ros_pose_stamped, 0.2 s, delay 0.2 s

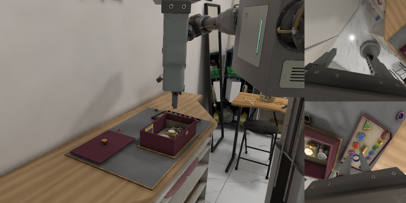R 332 -421 111, 0 1 -100, 10 -99 -1, 26. L 395 511 493, 0 0 -100, 0 -100 0, 110. Base. Camera 408 815 552, 3 -95 -32, -100 -4 2
right_pose: {position: {x: 0.3325, y: -0.4207, z: 0.1110}, orientation: {x: -0.999, y: -0.051, z: 0.000, w: 0.003}}
right_gripper: {position: 0.0257}
left_pose: {position: {x: 0.3955, y: 0.5111, z: 0.4926}, orientation: {x: 1.000, y: 0.000, z: 0.000, w: 0.001}}
left_gripper: {position: 0.1100}
base: {forward: 0.0000, left: 0.0000, turn_left: 0.000}

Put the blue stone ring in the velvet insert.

right_pose: {position: {x: 0.2971, y: -0.4876, z: 0.0552}, orientation: {x: -0.999, y: 0.042, z: -0.002, w: -0.001}}
right_gripper: {position: 0.0001}
left_pose: {position: {x: 0.3959, y: 0.5115, z: 0.4923}, orientation: {x: 1.000, y: 0.000, z: 0.000, w: 0.000}}
